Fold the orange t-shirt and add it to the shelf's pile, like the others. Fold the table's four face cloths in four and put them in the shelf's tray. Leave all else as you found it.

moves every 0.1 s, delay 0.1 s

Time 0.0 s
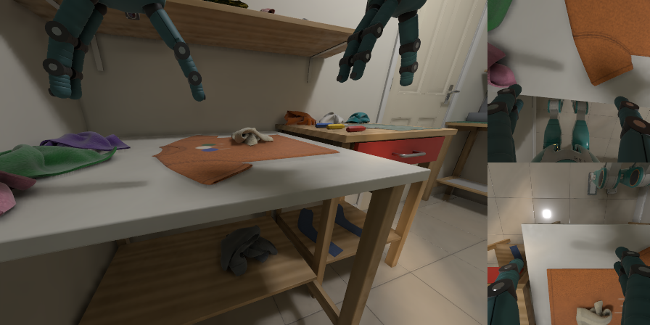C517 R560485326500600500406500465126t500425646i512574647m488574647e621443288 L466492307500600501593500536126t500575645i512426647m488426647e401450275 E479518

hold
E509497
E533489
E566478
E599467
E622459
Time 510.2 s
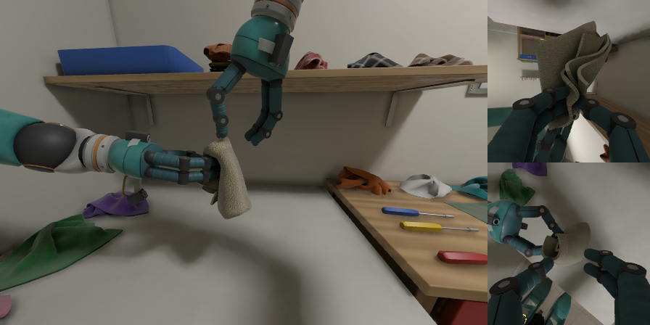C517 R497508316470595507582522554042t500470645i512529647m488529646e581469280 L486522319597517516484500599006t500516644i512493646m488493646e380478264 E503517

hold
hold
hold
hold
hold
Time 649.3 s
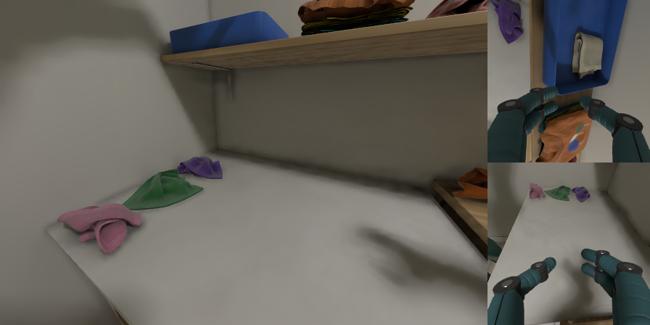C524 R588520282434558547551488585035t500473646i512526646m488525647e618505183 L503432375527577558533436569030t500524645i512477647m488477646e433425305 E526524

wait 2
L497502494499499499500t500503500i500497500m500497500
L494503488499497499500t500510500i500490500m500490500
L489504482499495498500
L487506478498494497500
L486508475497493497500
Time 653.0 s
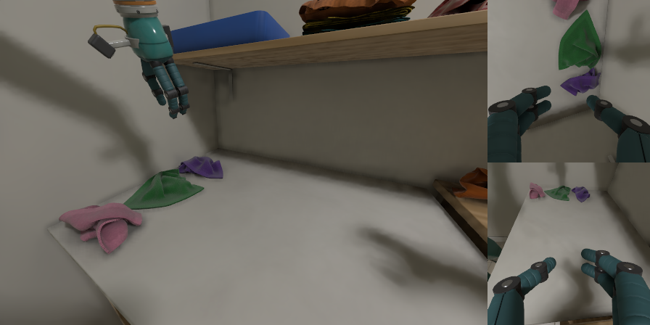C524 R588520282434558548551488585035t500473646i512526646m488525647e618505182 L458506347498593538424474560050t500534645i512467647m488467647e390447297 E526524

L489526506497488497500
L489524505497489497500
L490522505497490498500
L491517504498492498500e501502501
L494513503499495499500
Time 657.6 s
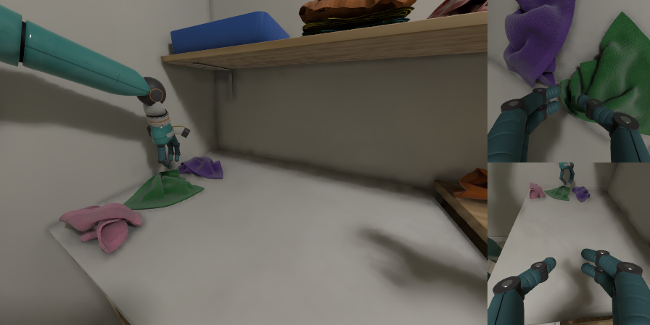C524 R588520282434558548551489585035t500473646i512526646m488525647e618505182 L436555384495596527503527404023t500521645i512480647m488481646e403472308 E526524

L497508506501489497500
L499505504500492498500
L499502502500496499500
hold
hold
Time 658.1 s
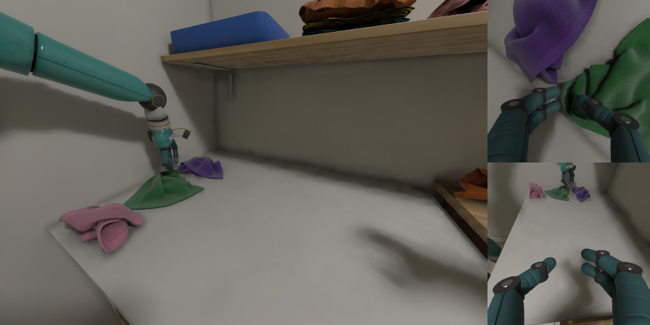C524 R588520282434558548551488585035t500473646i512526646m488525647e618505182 L435558386495596527516527405023t500521645i512480647m488481646e405475308 E526524

hold
L500501502t500495499i500504499m500503500
L500501504t500498500i500502500m500502500
L501502505t500494498i500505499m500505499
L501502506t500501500i500499500m500499500
L500502506i500500501m500500501
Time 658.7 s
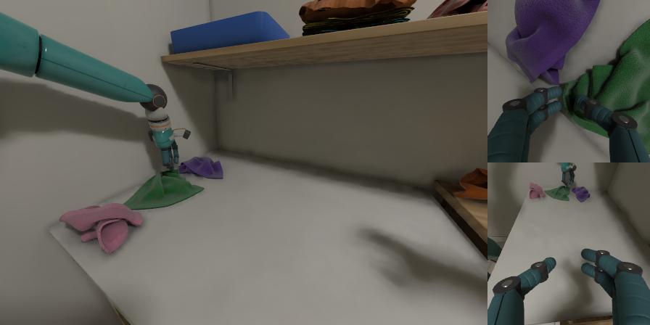C524 R588520282434558548551488585035t500473646i512526646m488525647e618505182 L435559387495596527516527405016t500517644i512483646m488484646e407476309 E526524

L500502505501500500500i500499501m500499501
L500503504t500501501
L500503504
L500504504
L500504504
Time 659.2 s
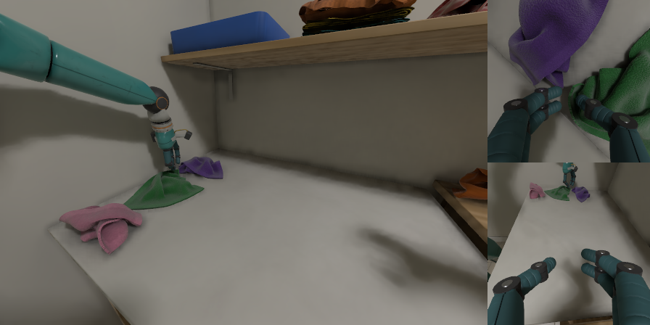C524 R588520282434558548551488585035t500473646i512526646m488525647e618505182 L435560390495596527516528405019t500519645i512482647m488483647e410478310 E526524

L499505503
L499504503
L499505502
L500505502
L500505502
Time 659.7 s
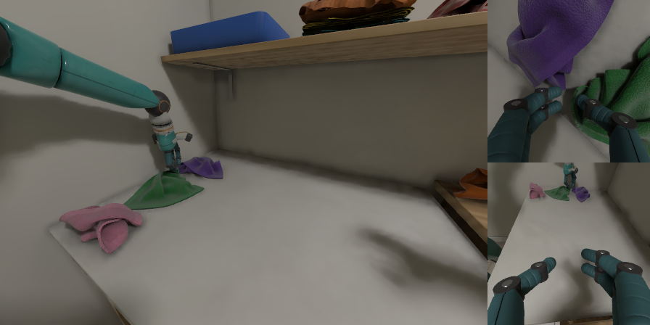C524 R588520282434558548551488585035t500473646i512526646m488525647e618505182 L435563391495596527516528405019t500519645i512482647m488483647e412481310 E526524

L500505502
L500506501
L500506501
L500506501
L500505501
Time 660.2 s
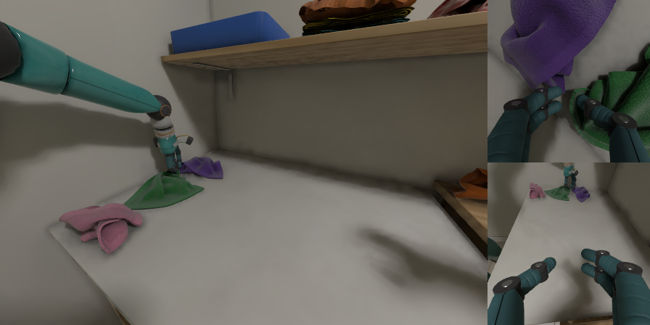C524 R588520282434558548551488585035t500473646i512526646m488525647e618505182 L435566392495596527516528405019t500519645i512482647m488483647e414483311 E526524

L500505500
L500503500
hold
hold
Lt500496500i500505500m500505500
Lt500495500i500506500
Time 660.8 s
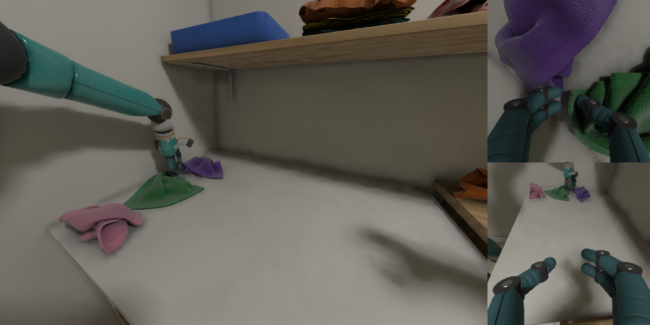C524 R588520282434558548551488585035t500473646i512526646m488525647e618505182 L435567392495596527516528405018t500518645i512483647m488483647e415484311 E526524

Lt500495500i500506500m500506500
Lt500495500i500506500m500506500
Lt500495500i500506500m500506500
Lt500495500i500506500m500506500
Lt500495500i500506499m500506499
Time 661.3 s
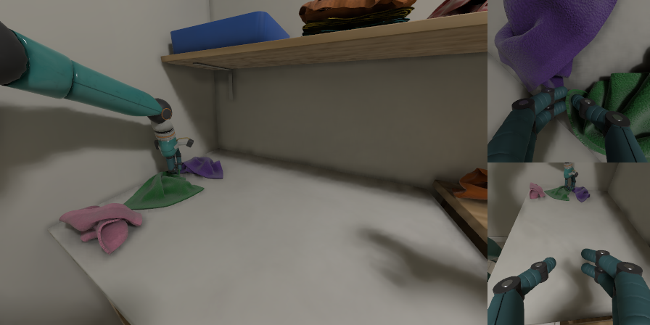C524 R588520282434558548551488585035t500473646i512526646m488525647e618505182 L435567392495596527516528405001t500510646i512492647m488492647e415484311 E526524

Lt500495500i500507499m500506499
Lt500495500m500506500
Lt500494499i500506499
Lt500495498i500505498m500504498
Lt500490495i500508496m500508496
Lt500486494i500511495m500510495
hold
Lt500487494
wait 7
R499500500t500502500i500499500m500499500 L500496499500501500500
R498501500t500505498i500496499m500496499 L501490498
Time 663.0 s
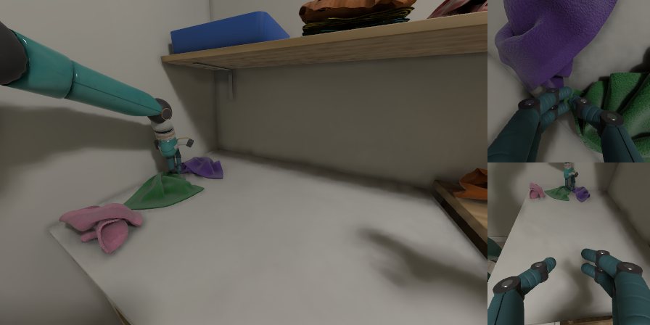C524 R588520282434558548551488585035t500473646i512526646m488525647e618505182 L435567392495596527516528405000t500507646i512496647m488495647e414483311 E526524

R497502500501500501500t500502500i500499500m500499500 L502483496
R497502500t500504499i500497499m500496499 L502480495500501499500
R497502500501500501500t500500501i500500501m500499500 L503478494e488481499
R496502500t500504499i500497499m500497499 L503476494500501500500
R495502500500500502500t500499501i500500501m500501501 L504475494499502500500
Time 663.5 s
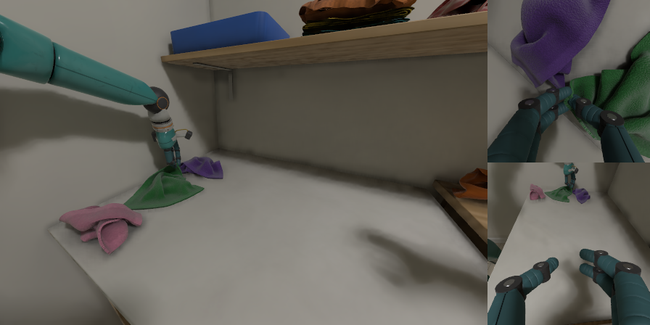C524 R586521282433556548551488585028t500477645i512523646m488522646e617507181 L436557390497596528514528405000t500507646i512496647m488495647e408475310 E526524

R495502501501500502500 L505476493
R495503501 L505477493500501500500
R495502501501500501500 L505477493500502500500
R495502501t500499500 L505477492
R495503501501500501500 L506477492500502499500
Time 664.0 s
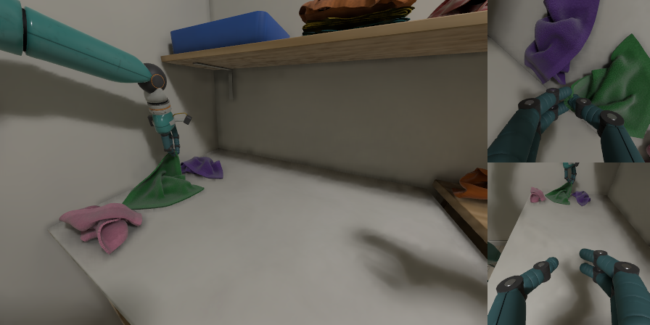C524 R583522282431554549552488585029t500477646i512523647m488523647e616509181 L439544386497596528511528405000t500507646i512496647m488495647e403467308 E526524

R494503501 L507477492500502499500
R494502501500500501500 L507478492499502499500
R494502501500501501500 L507477492499503498500
R494503501500501501500 L508477491499504499500
R494503501501500501500 L508477490499503499500
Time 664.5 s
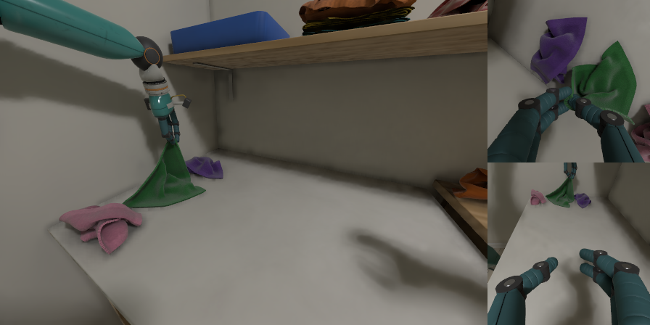C524 R580523283431552550553489584030t500476646i512523647m488523647e615511181 L442531381501596527507527404000t500507646i512496647m488495647e399461305 E526524

R494502502501500501500 L509477490499503499500
R493502502500501501500 L510477490499503499500e497487497
R493503502500501501500 L511477490499503499500
R494503502 L510478489499503499500
R493502502501501501500 L510477489500503498500
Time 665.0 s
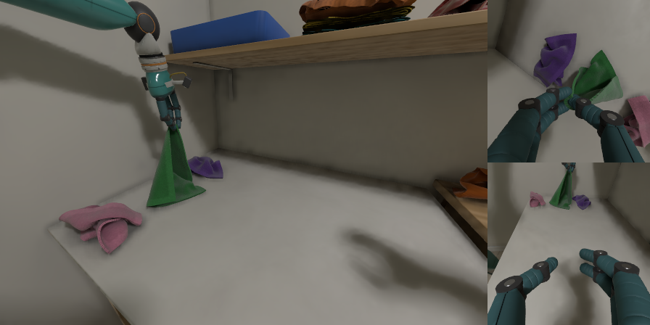C524 R577525284430550551554489584030t500476646i512523647m488523647e614513181 L448518376504597526502526403000t500507646i512496647m488495647e397455304 E526524

R492502502 L511479489500503498500
R493503502 L512480489499503499500
R493503503500500501500 L512480489499503499500
R493503503 L512481488499503499500
R493502502501501501500 L512482488499503499500
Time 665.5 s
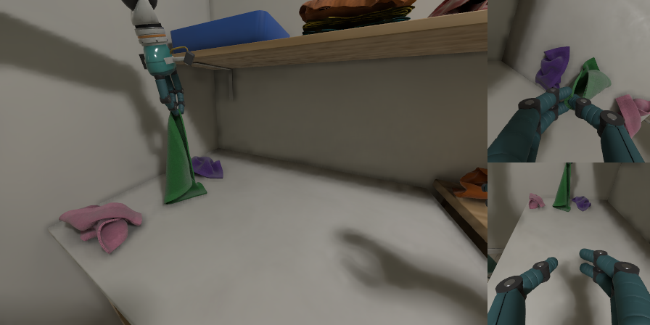C524 R572526285430549552554489583030t500476646i512523647m488523647e613515182 L454507369508597525497525403000t500507646i512496647m488495647e396451302 E526524

R492502502501501501500 L513483488499503499500
R492503502 L513485487499503499500
R492503502500501501500 L514485487500503499500
R492503502 L513486488499503498500
R492503502500501502500 L513487487498503497500
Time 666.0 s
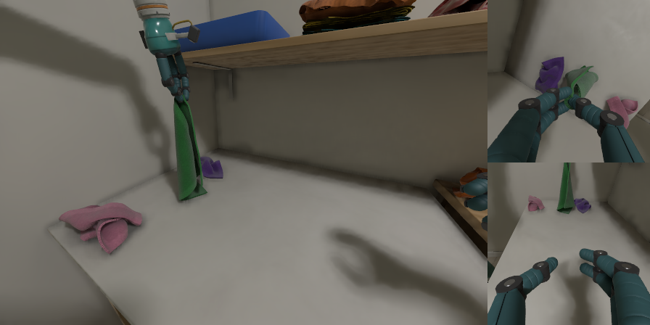C524 R568527286430547554556490582030t500476646i512523647m488523647e611517182 L461498362511597523492524403000t500507646i512496647m488495647e397448302 E526524

R492502503500501502500 L513488487497503496500e500494498
R491503503500502502500 L513489486497503496500e500494498
R491503503 L514489486497503496500e501495499
R491504502499501502500 L515489486497503496500
R491502503499502502500 L516489485497504496500
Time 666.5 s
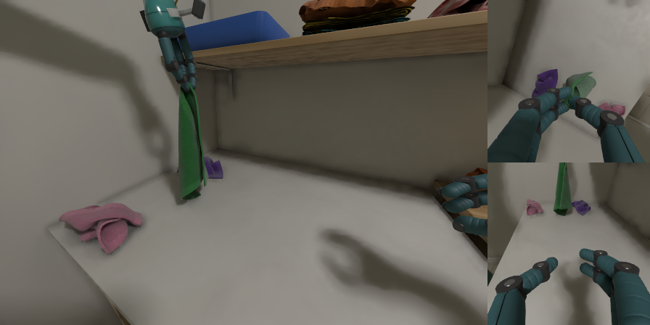C524 R563529288430545555558492581030t500476646i512523647m488523647e609520183 L469491355519597518488520403000t500507646i512497647m488495647e397446302 E526524

R491502503499502502500 L516489485497504495500
R491503503 L516490484497503495500
R490503503500501501500 L517490484497503496500
R490502503500502502500 L517491484497503496500
R491503503499502502500 L517492483497503496500
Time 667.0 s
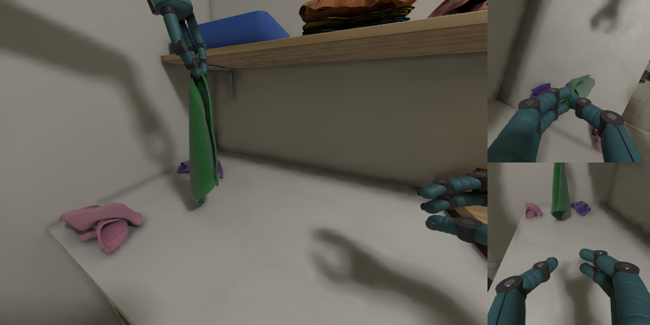C524 R558530289430544557561495579030t500476646i512523647m488523647e607522184 L478486346528595511483516403000t500507646i512497647m488495647e399445302 E526524

R490503503499502502500 L518492483497503496500
R490502504 L518492483497503496500
R490503504500501502500 L518494483497503495500
R490503504500502502500 L519494483498503495500
R490503503499502502500 L518495483498503496500
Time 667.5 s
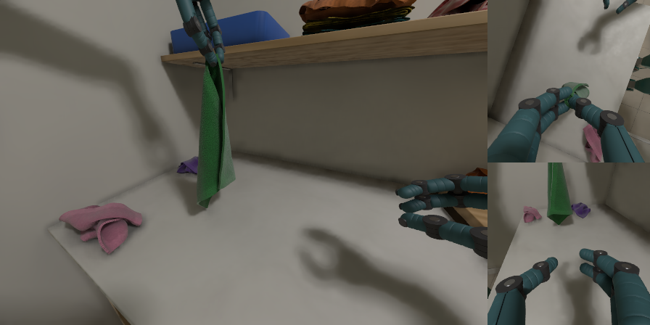C524 R553531291430541558563498577030t500476646i512523647m488523647e605524185 L488482336536593504479513403000t500507646i512497647m488495647e401445304 E526524

R491502502 L516495484497503497500
R493502502500501501500 L513497488498502497500e505497502
R495501502 L510498491499502498500
R497501501 L505499495499501499500
R499499501500500500500
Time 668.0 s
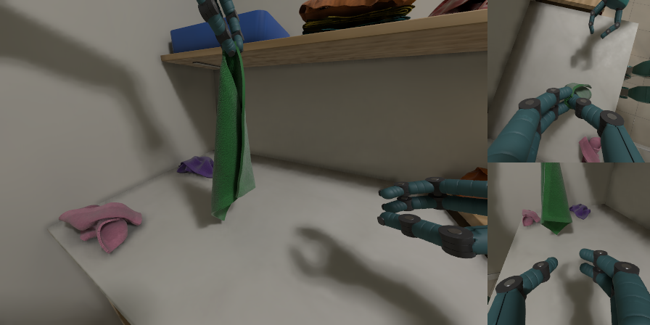C524 R549532293431540560565500576030t500476646i512523647m488523647e604526187 L496479329541591500475511404000t500507646i512497647m488495647e404443305 E526524

hold
hold
hold
hold
hold
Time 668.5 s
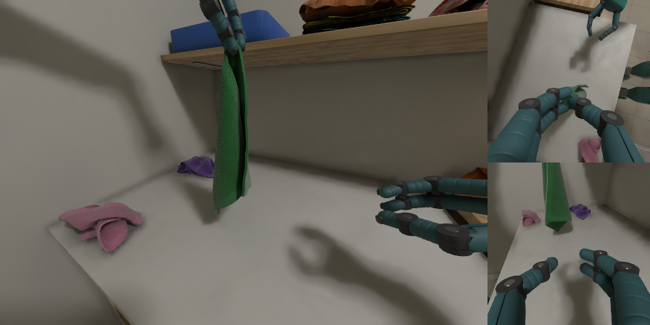C524 R549532293431541559565500576030t500476646i512523647m488523647e604526187 L496479329541591499475510404000t500507646i512497647m488495647e404443305 E526524

hold
hold
hold
hold
hold
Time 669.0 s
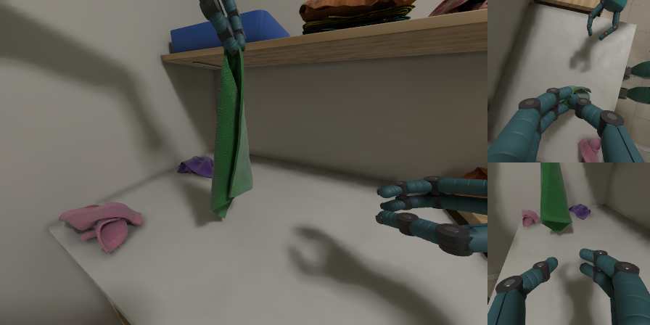C524 R549532293431541559565500576030t500476646i512523647m488523647e604526187 L496479329541591499475510404000t500507646i512497647m488495647e404444305 E526524

hold
hold
hold
hold
hold
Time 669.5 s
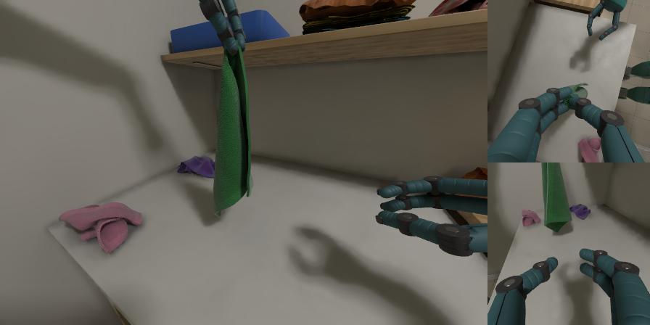C524 R549532293431541559565500576030t500476646i512523647m488523647e604526187 L496479329541591499475510404000t500507646i512497647m488495647e404444305 E526524

hold
hold
hold
hold
hold
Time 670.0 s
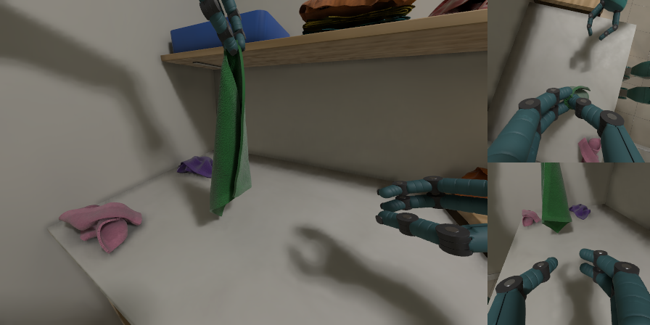C524 R549532293431541559565500576030t500476646i512523647m488523647e604526187 L496479329541591499475510404000t500507646i512497647m488495647e404444305 E526524

hold
hold
hold
hold
hold
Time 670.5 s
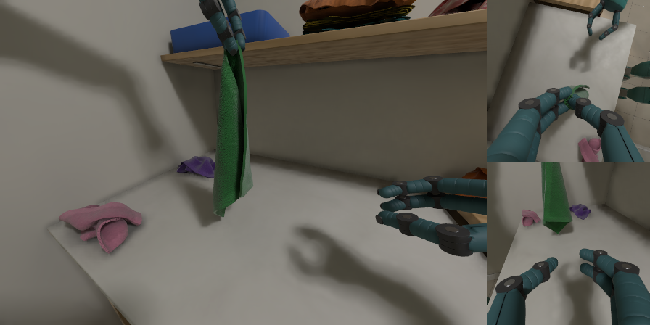C524 R549532293431541559565500576030t500476646i512523647m488523647e604526187 L496479329541591499475510404000t500507646i512497647m488495647e404444305 E526524

hold
hold
hold
hold
hold
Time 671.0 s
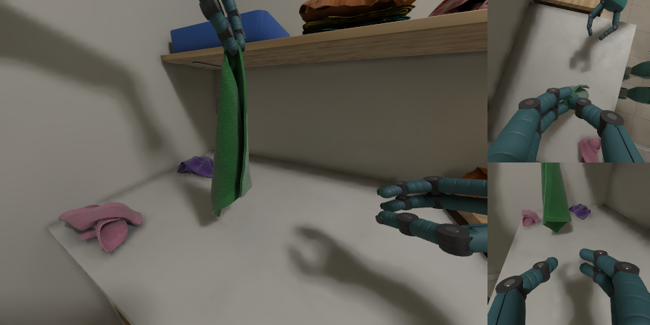C524 R549532293431541559565500576030t500476646i512523647m488523647e604526187 L496479329541591499475510404000t500507646i512497647m488495647e404444305 E526524

hold
hold
hold
hold
hold
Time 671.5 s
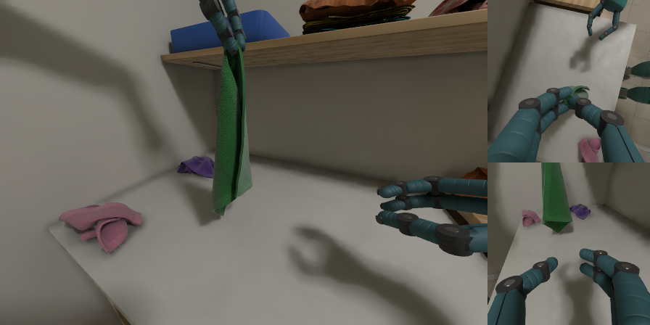C524 R549532293431541559565500576030t500476646i512523647m488523647e604526187 L496479329541591499475510404000t500507646i512497647m488495647e404444305 E526524

hold
hold
hold
hold
hold
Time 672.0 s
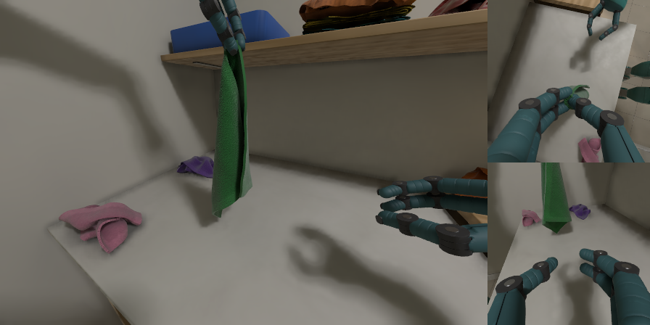C524 R549532293431541559565500576030t500476646i512523647m488523647e604526187 L496479329541591499475510404000t500507646i512497647m488495647e404444305 E526524

hold
hold
hold
hold
hold
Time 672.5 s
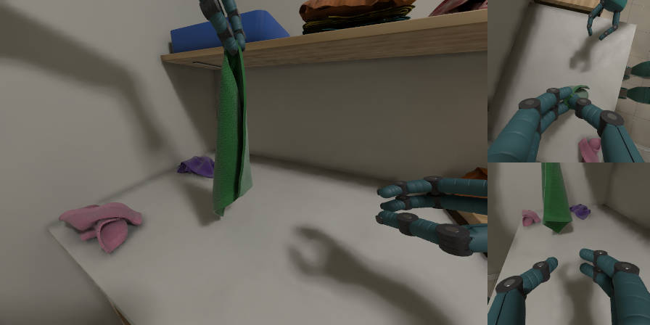C524 R549532293431541559565500576030t500476646i512523647m488523647e604526187 L496479329541591499475510404000t500507646i512497647m488495647e404444305 E526524

hold
hold
hold
R499501500 L500500500500497500500
R498502501 L501500499500494500500
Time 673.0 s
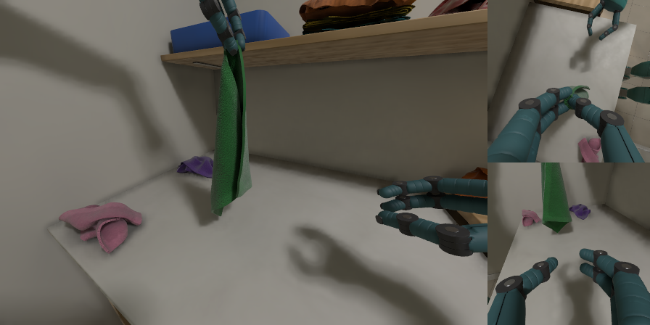C524 R549532293431541559565500576030t500476646i512523647m488523647e604526187 L496479329541591500477510403000t500507646i512497647m488495647e403443305 E526524

R497502502500499501500 L501499499500491500500
R497502503 L501499499500489500500
R496503503501499501500 L501499499500487500500
R496503503501498501500 L501499499501486500500
R496503503 L501499499501485500500
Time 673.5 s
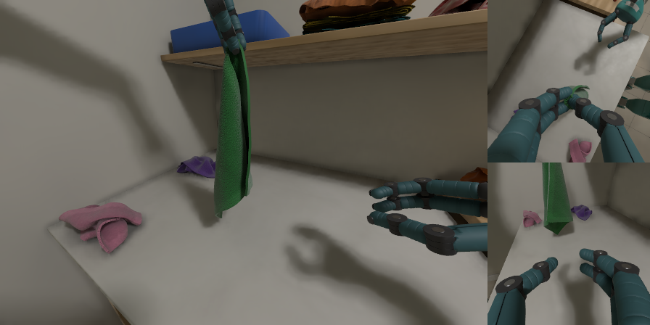C524 R547533294429539558563500577030t500476646i512523647m488523647e602527188 L496479329540591509498511401000t500507646i512497647m488495647e403442304 E526524

R496502504501499500500 L502499499500485500500
R496503504501499501500 L502500499500485500500
R496503504500498501500 L501500499500486500500
R496503503500498501500 L501499499500486500500
R496502503501499501500 L502499498500485501500
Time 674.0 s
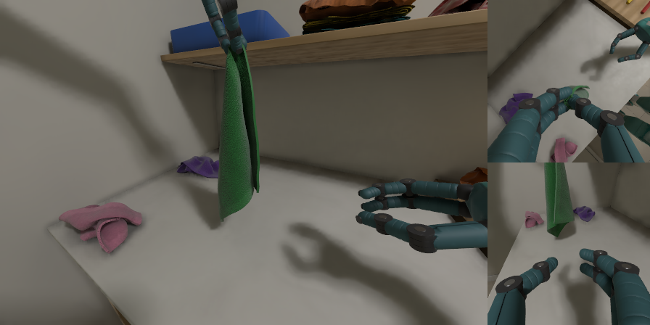C524 R544535296426537556561501579030t500476646i512523647m488523647e601528191 L497479328536591520526511404000t500507646i512497647m488495647e404440303 E526524

R496503503501499501500 L502499498500485501500
R496503504 L502499499500486500500e506493500
R496503504500499500500 L501499499500486500500
R496503503501498501500 L501499499500485500500
R496503503 L502500499500486500500
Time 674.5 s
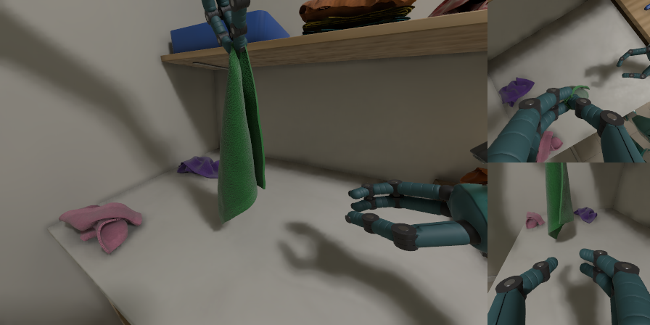C524 R542537298424535555559500581030t500476646i512523647m488523647e598530193 L498478328529591529552511415000t500507646i512497647m488495647e407437304 E526524

R497502503 L502500499500488500500
R497501502501499500500 L501499499500490500500
R498502501 L501499500500493501500
R499501501 L500500500500496501500
hold
